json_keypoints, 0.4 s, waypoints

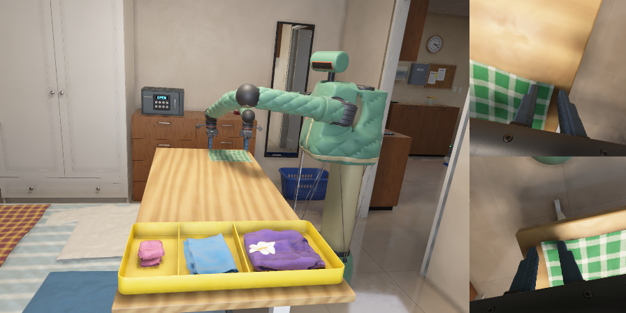R 515 -145 26, 0 0 -100, -2 100 0, 28. L 748 -150 27, 0 0 -100, 2 -100 0, 28. Base. Camera 916 1843 546, -16 -95 -28, -99 15 7
{"right": {"points": [514.4, -145.3, 145.7, 515.4, -169.3, 25.7, 514.4, -121.3, 25.7]}, "left": {"points": [747.8, -150.2, 146.7, 748.6, -173.9, 26.7, 747.5, -126.1, 26.8]}, "base": [0.0, 0.0, 0.000]}

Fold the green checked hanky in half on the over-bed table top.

{"right": {"points": [516.7, -143.3, 133.8, 517.6, -167.2, 13.8, 516.7, -119.2, 13.8]}, "left": {"points": [747.8, -147.7, 133.6, 748.6, -171.4, 13.6, 747.5, -123.6, 13.7]}, "base": [0.0, 0.1, 0.000]}
